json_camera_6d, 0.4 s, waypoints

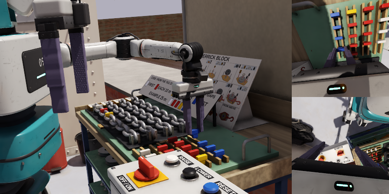R -133 -3 588, 8 97 24, 7 -24 97, 128. L 163 108 1087, 8 97 24, -91 17 -38, 33. Base. Camera 454, -8 -97 -24
{"right": {"position": [-0.133, -0.003, 0.588], "rotation": [-0.995, 0.058, 0.083, 0.067, -0.242, 0.968], "gripper": 0.128}, "left": {"position": [0.163, 0.108, 1.087], "rotation": [0.404, 0.187, -0.895, -0.911, 0.167, -0.376], "gripper": 0.033}, "base": [0.000, 0.000, 0.000]}

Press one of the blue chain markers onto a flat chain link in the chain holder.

{"right": {"position": [-0.133, -0.003, 0.588], "rotation": [-0.995, 0.059, 0.083, 0.066, -0.242, 0.968], "gripper": 0.128}, "left": {"position": [0.108, 0.056, 1.117], "rotation": [0.404, 0.188, -0.895, -0.911, 0.166, -0.377], "gripper": 0.000}, "base": [0.000, 0.000, 0.000]}
